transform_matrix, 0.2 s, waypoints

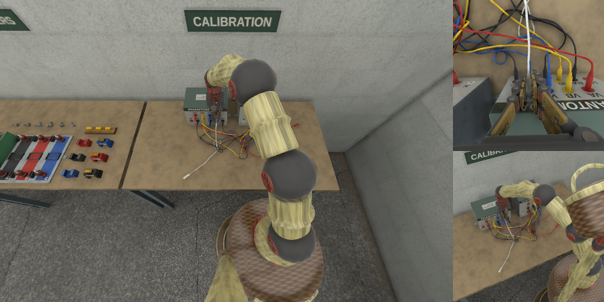R 694 181 122, 0 0 -100, 10 100 0, 11. Base. Camera 38 188 925, 47 -5 -88, -10 -100 0
matrix: -0.995 0.097 0.002 0.694 0.097 0.995 0.001 0.181 -0.002 0.001 -1.000 0.122; gripper: 0.011
base: 0.000 0.000 0.000

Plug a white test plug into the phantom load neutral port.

matrix: -0.995 0.097 0.009 0.694 0.097 0.995 -0.001 0.181 -0.010 0.000 -1.000 0.122; gripper: 0.021
base: 0.000 0.001 0.000
